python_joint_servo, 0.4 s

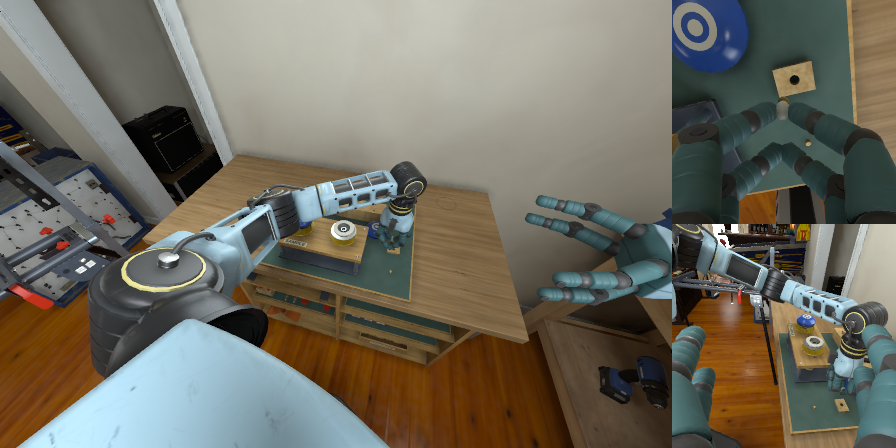R joints 46 25 -20 93 119 -90 33, 445 -44 370, -30 94 -16, 95 32 8, 112, tips 19 -66 131, 19 66 131, -19 66 131, -19 -66 131. L joints 58 34 -59 80 -118 96 -42, 544 204 83, 0 0 -100, 19 -98 1, 6, tips 19 9 130, 19 -12 130, -19 -7 130, -19 4 130. Torso joints 790. Camera 116 52 610, 52 45 -73, 65 -76 0
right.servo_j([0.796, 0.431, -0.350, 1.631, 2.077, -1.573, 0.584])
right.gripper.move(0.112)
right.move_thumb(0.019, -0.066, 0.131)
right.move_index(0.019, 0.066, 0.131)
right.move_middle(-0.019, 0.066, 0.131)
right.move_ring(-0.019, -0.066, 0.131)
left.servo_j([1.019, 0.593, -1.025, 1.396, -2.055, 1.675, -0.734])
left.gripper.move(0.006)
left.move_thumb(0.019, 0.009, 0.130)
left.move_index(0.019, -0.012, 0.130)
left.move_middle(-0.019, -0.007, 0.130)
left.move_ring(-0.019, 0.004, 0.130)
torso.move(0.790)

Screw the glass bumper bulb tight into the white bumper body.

left.servo_j([1.009, 0.862, -0.905, 1.750, -1.891, 1.835, -0.399])
left.gripper.move(0.000)
left.move_thumb(0.019, -0.002, 0.125)
left.move_index(0.019, 0.007, 0.122)
left.move_middle(-0.019, 0.010, 0.121)
left.move_ring(-0.019, -0.014, 0.120)
